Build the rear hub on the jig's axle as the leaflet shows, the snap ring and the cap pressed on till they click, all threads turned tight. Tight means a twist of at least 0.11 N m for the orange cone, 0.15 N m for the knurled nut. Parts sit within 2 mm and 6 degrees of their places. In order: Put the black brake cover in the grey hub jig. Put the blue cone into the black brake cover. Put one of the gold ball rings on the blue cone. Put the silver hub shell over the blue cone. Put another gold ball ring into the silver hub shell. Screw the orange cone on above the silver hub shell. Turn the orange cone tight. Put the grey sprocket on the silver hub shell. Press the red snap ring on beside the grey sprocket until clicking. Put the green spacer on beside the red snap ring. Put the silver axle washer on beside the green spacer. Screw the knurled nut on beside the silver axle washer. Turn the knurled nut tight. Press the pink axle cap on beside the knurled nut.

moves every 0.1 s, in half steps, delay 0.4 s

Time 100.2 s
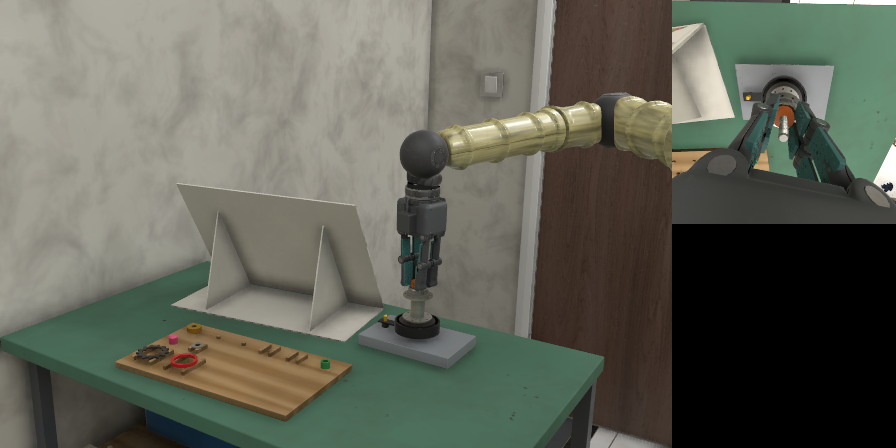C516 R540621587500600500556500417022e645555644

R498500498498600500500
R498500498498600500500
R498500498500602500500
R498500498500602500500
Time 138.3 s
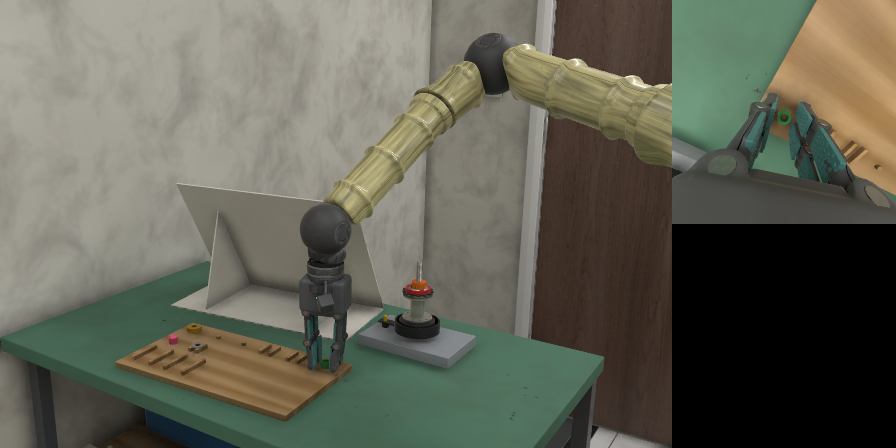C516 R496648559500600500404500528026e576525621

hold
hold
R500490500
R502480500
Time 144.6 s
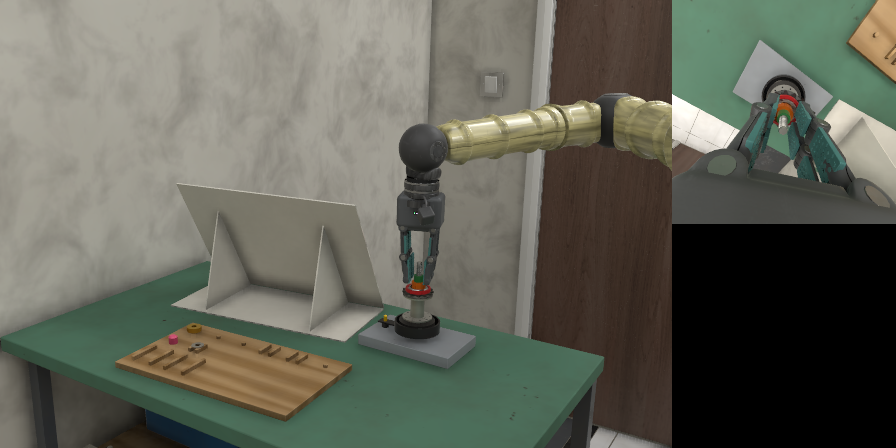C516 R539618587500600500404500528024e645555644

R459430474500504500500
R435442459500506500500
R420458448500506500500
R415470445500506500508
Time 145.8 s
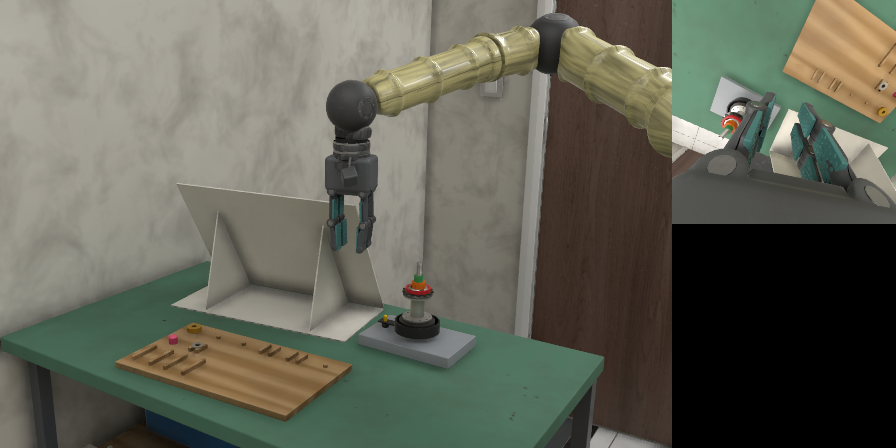C516 R504599572501600500407501537032e604515632

R389568514500510504500e408530448
R389570514500508504500e409536444
R391568516500508502500e413542441
R395566516500508502500e417548439
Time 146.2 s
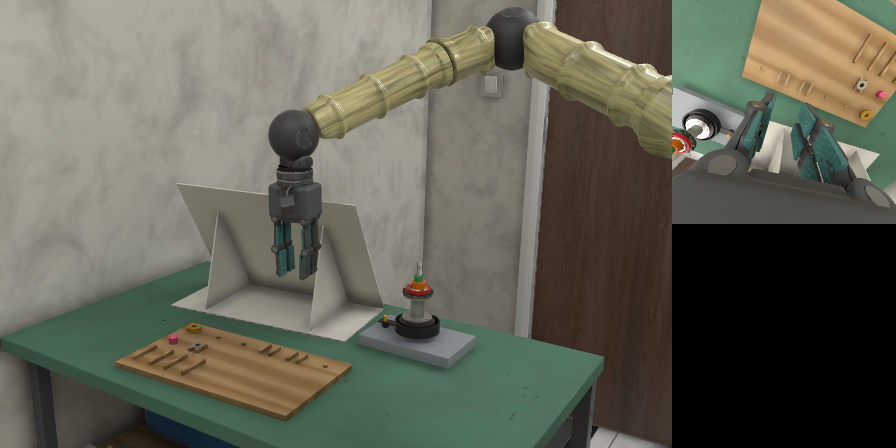C516 R480612574502600500410501543032e582514622

R413560514502506504500e430552447
R433550511502504504500
R457536509
R476520505
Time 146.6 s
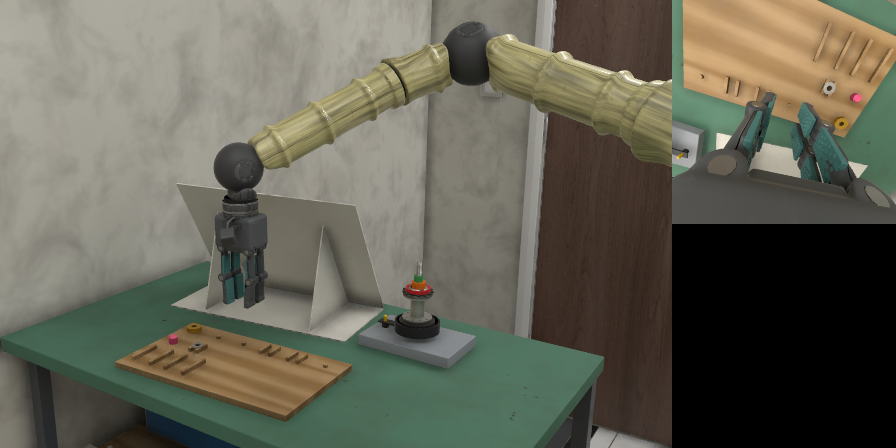C516 R456627577501600499413502549032e561521609

R490510503
R498502502
hold
hold
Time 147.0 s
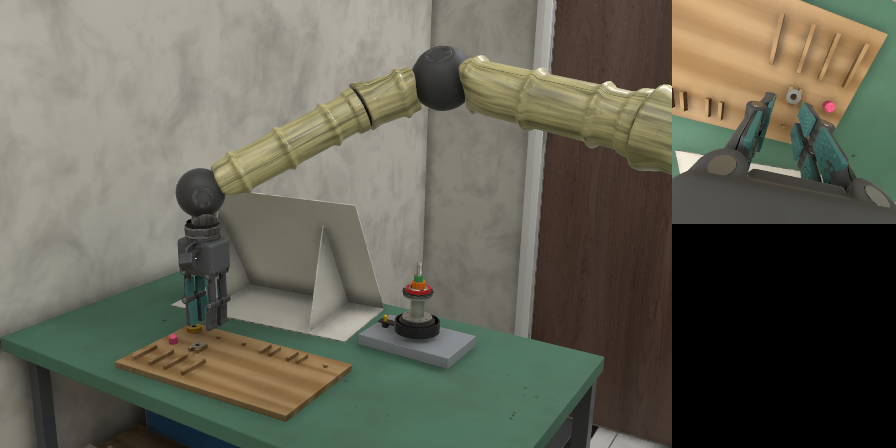C516 R441637579501600500415501552032e548531599

hold
hold
hold
hold
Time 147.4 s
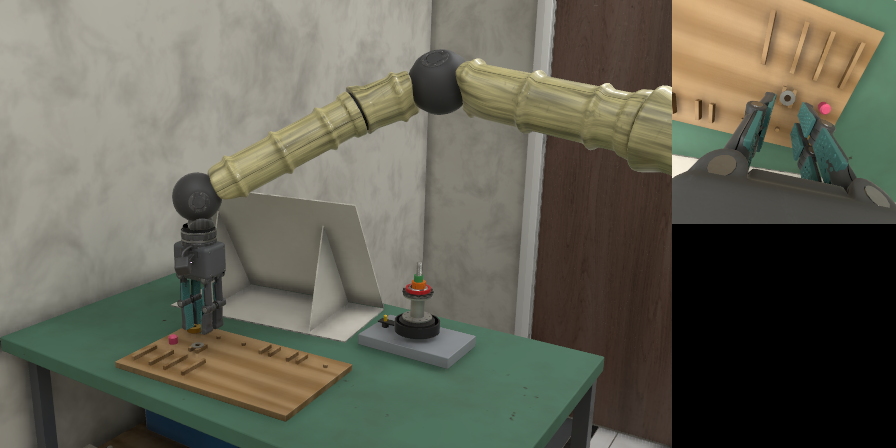C516 R439639580500600500415500552032e548532598

R502498500
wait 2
R500502498
R500516498
R498528498
R498530500
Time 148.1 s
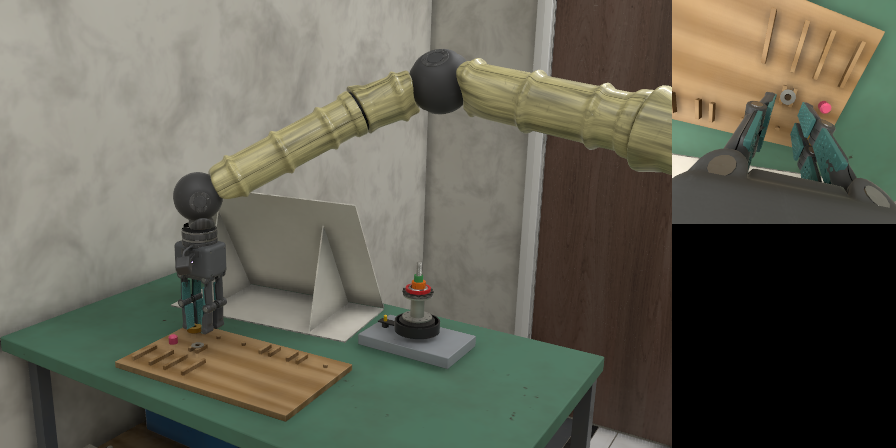C516 R440639580500600500415500552032e548532598

R500526500
R502518498e498514500
R502510498e498514502
hold
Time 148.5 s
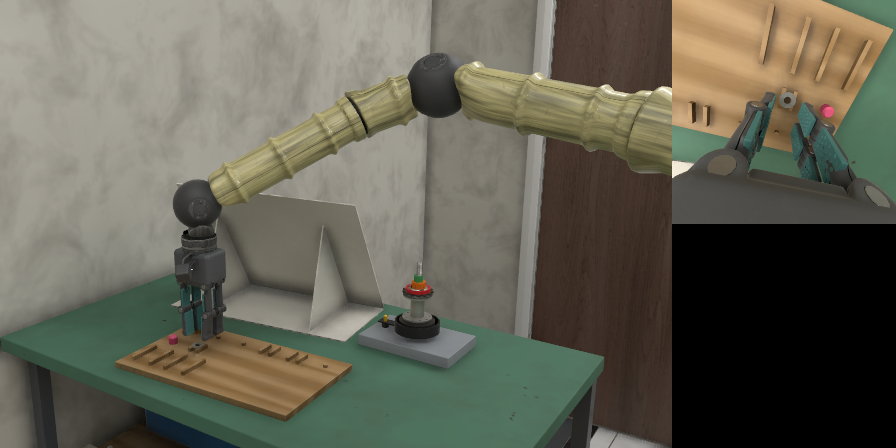C516 R439643580500600500415500552032e547533598

R500502500
R500500498500500500484
hold
hold
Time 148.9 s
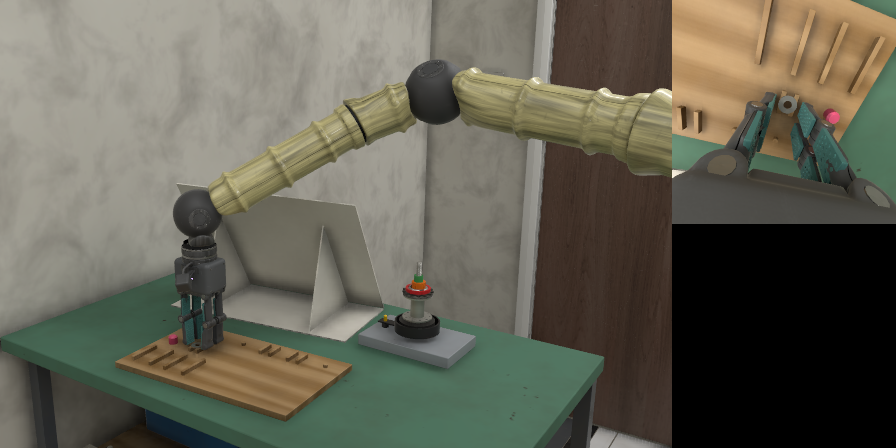C516 R439646580500600500415500552032e546536597

hold
hold
hold
R502492500
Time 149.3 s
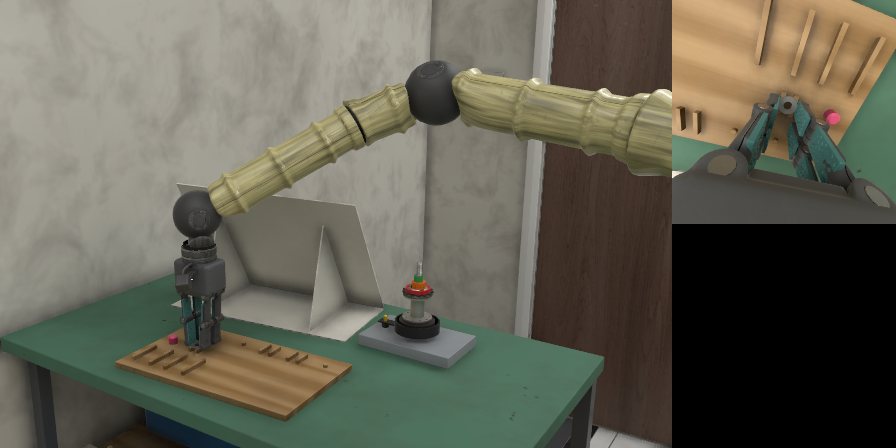C516 R439647580500600500415500552022e546536597

R504482500
R512468497
R525458491500498500500
R551454486500494500500
R576454482500492500500e558454550
R600456475500490498500e573458560
R616458471500488498500e579460562
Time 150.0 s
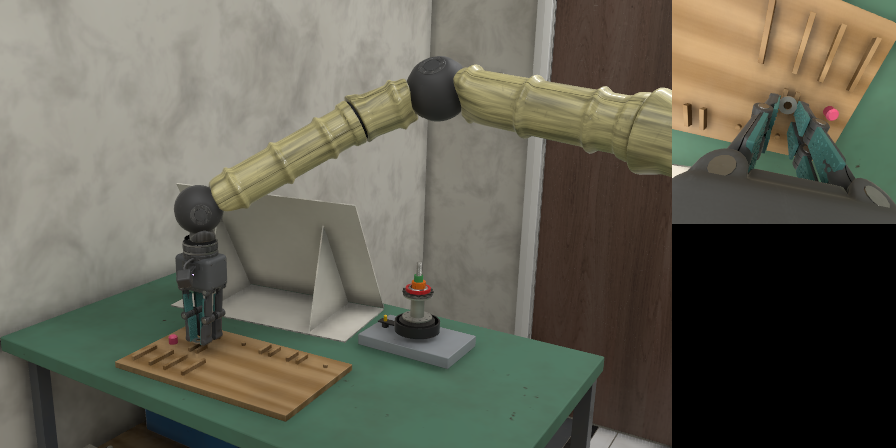C516 R440643580500600500415500552022e547534598

R619460469500488498500e581464557
R617460469498488498500e580472554
R618462471498488496500e580480550
R618462471500490496500e580486548
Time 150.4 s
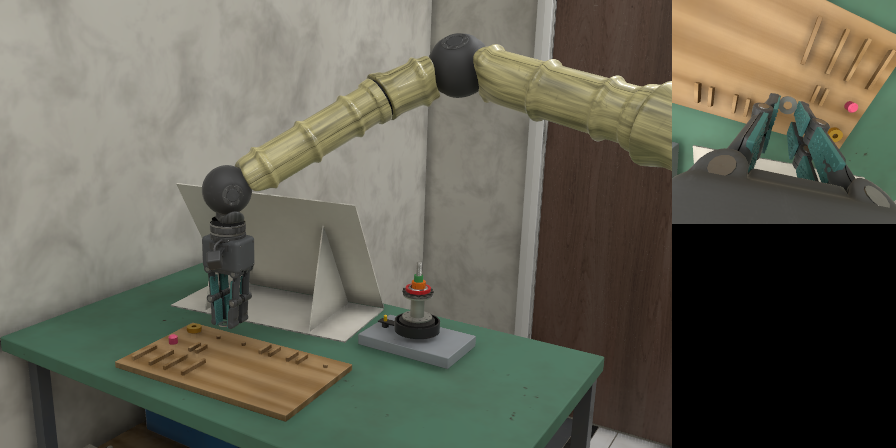C516 R455634576499600501412499547022e559524608

R618464471500490498500e579492544
R616462473500488498500e583496543
R611460484500488498500e585510543
R604460499500488496500e589524544
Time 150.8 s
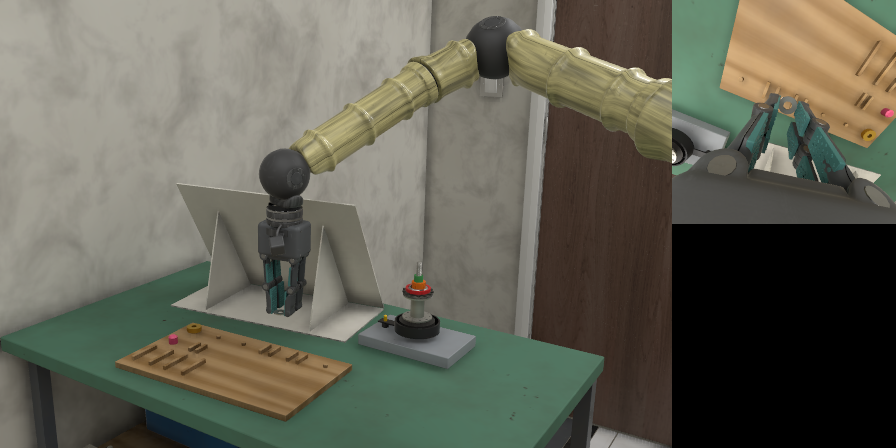C516 R481625569499600500408499539022e578517620

R593458526500488496500
R580458554500490498500
R572462573502490498500
R565468581502492498500
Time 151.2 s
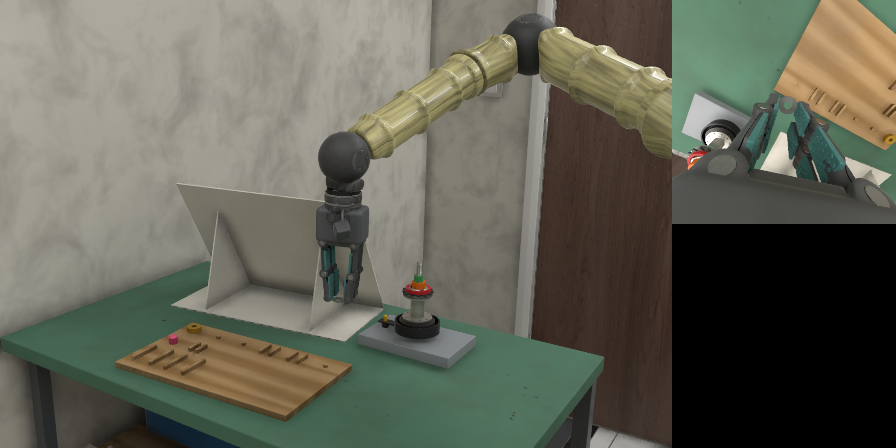C516 R506617563499600500405499531022e597517630

R559480580502494498500
R557492576502496498500
R547500565
R538506552
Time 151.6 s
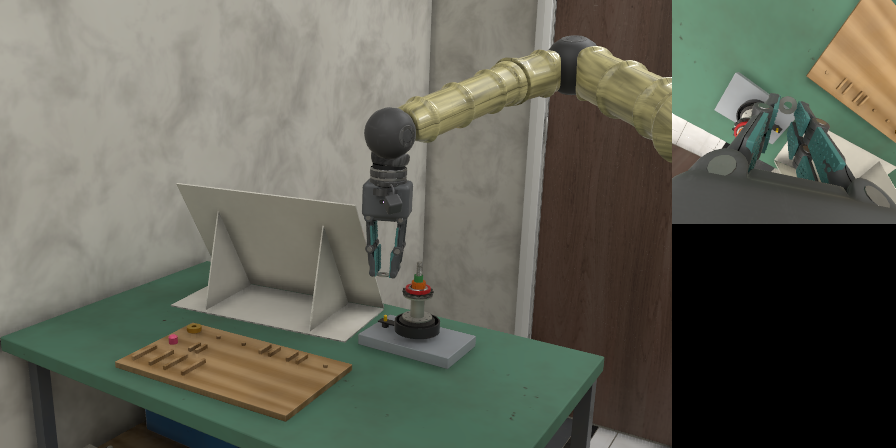C516 R524608573499600499403499523022e622529640

R526506533
R514504519
R505500508
hold
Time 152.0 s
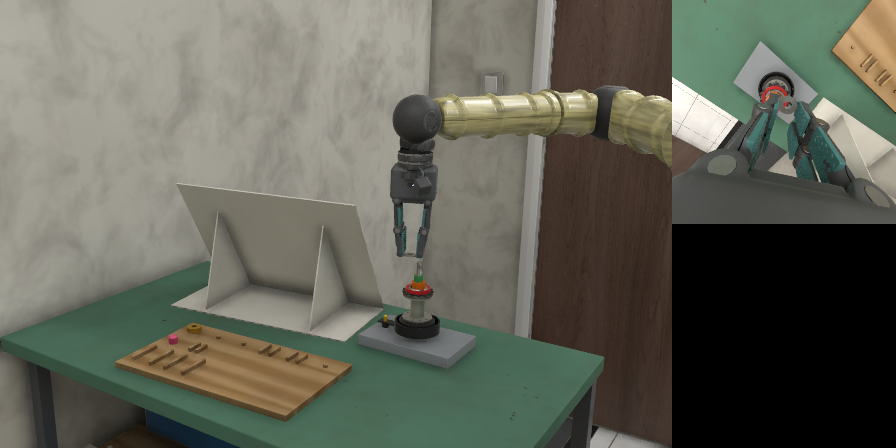C516 R537606589499600499402499520022e644554644

hold
hold
hold
hold
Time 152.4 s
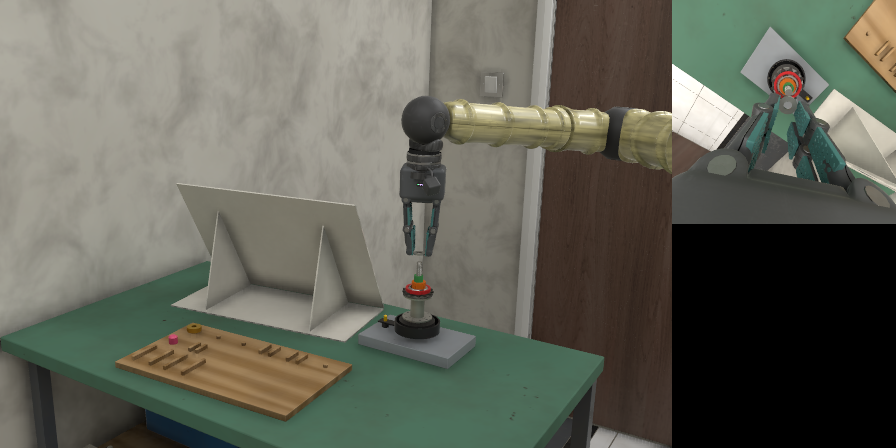C516 R540607594500600500402500520022e649562643

hold
hold
hold
R501504492
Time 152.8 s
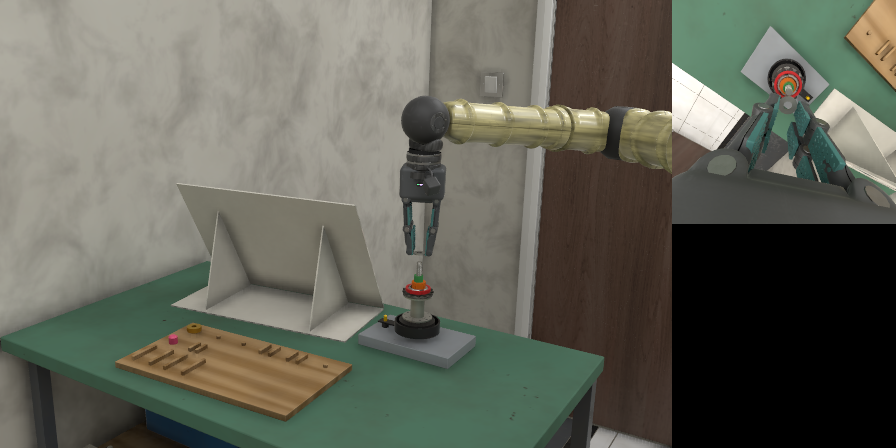C516 R540607594500600500402500520022e649561643

R500506484
R498508484
R498510486
R501508492
R502506496
R500506498
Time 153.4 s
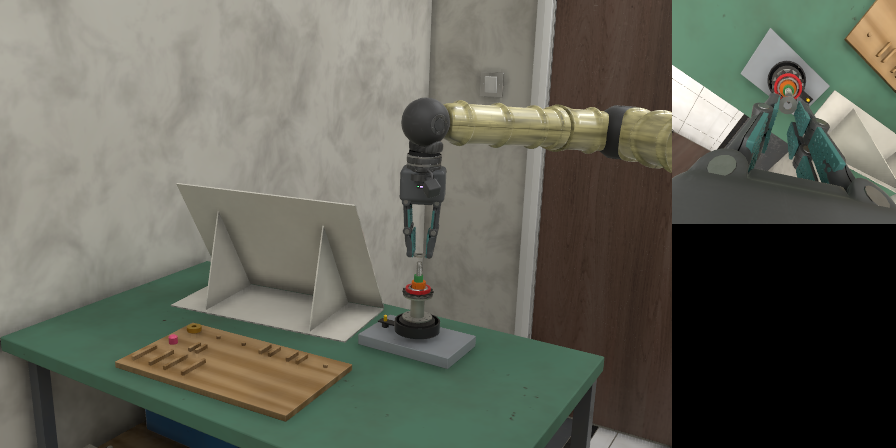C516 R541607593500600500402500520022e649561643

R500508498
R500512498
R500514500
R500516500
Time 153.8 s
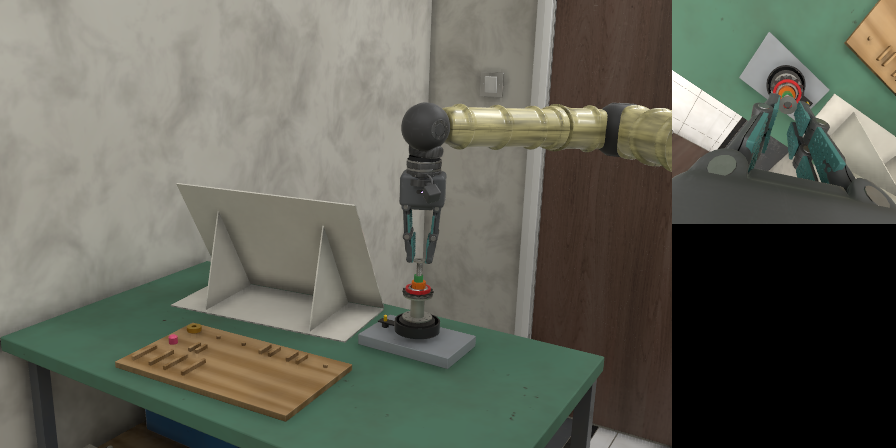C516 R540609591500600500402500520022e648560643

R500516498
R500514498
R500512498
R500508498
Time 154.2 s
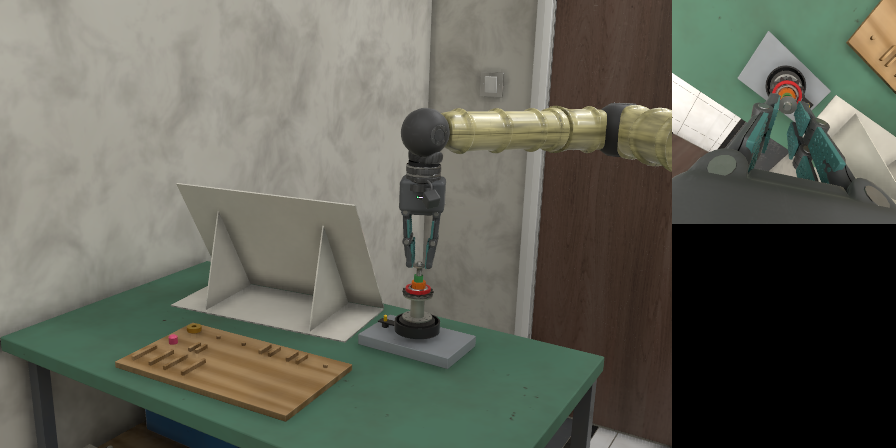C516 R540612591500600500402500520022e648560643

R500506498
hold
hold
R500500498
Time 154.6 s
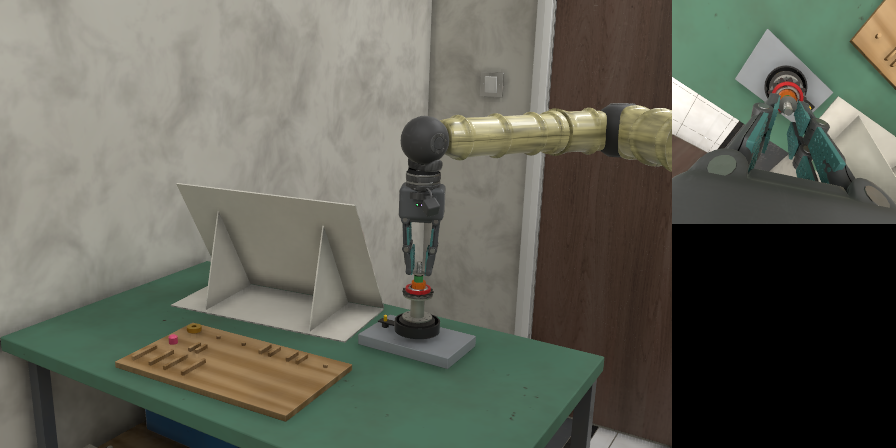C516 R540615591500600500402500520022e648560643

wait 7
R500498498500500500510
hold
hold
hold
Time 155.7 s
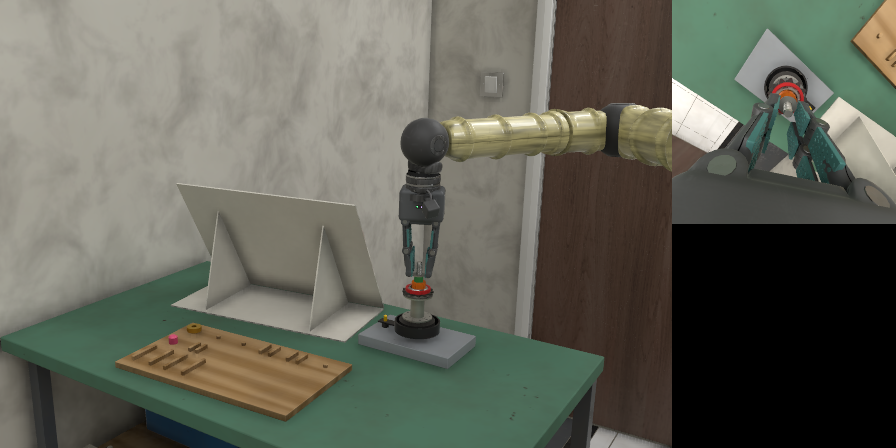C516 R540616591500600500402500520022e648560643

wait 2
R500488500
R500474498
R493456493
R482448484500498500500
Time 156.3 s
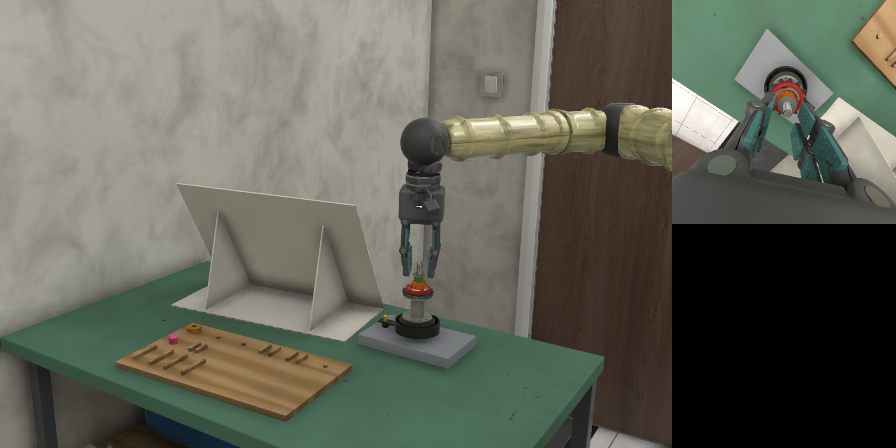C516 R540616591500600500402500520032e648560643

R460462466500496500500
R440482448500496500500
R429502441500496500500
R427514440500494500500
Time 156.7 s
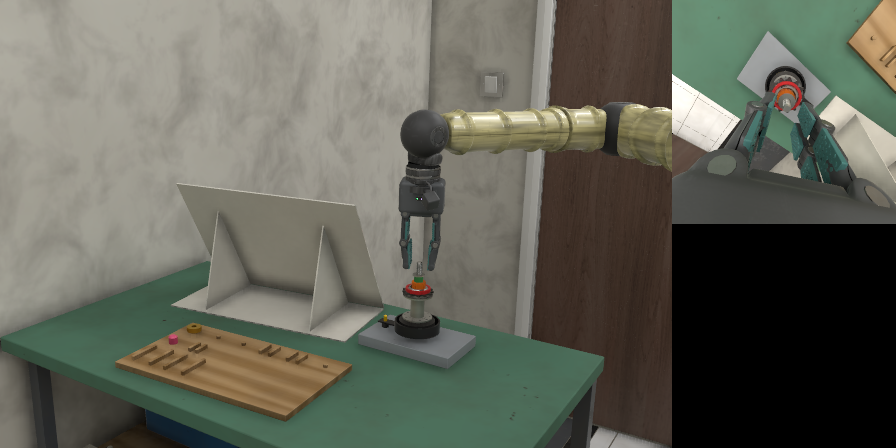C516 R540611590500600500402500520032e647558643

R425520438500494500510
R415522437498492500500e378418453
R405526444498492502500e382440449
R400530467498492502500e394458449
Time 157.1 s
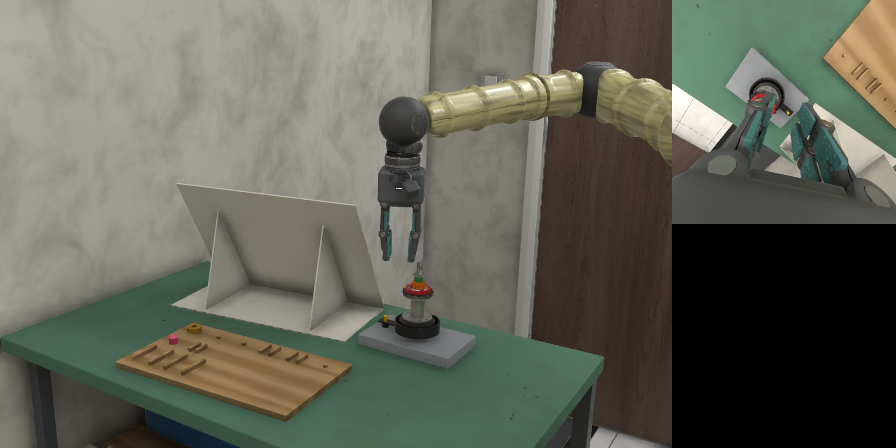C516 R528606581500600500401500517032e630536642

R395532497498492502500e406482454
R390534526498492502500e421498462
R388536545500492502500e428510466
R387536553500492502500e430518465
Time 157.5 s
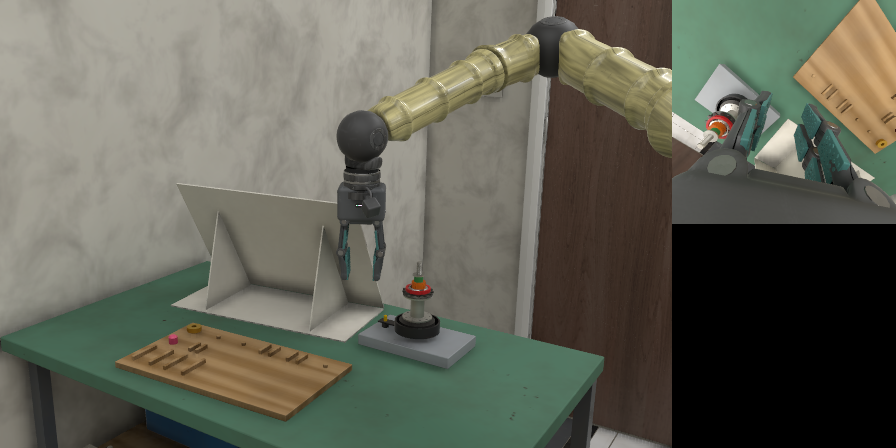C516 R509611569501600500401501511042e604516632

R389536552500494502500e430524463
R389536552500494504500e429526460
R387536555500492504500e427534456
R389534554500492502500e426544454
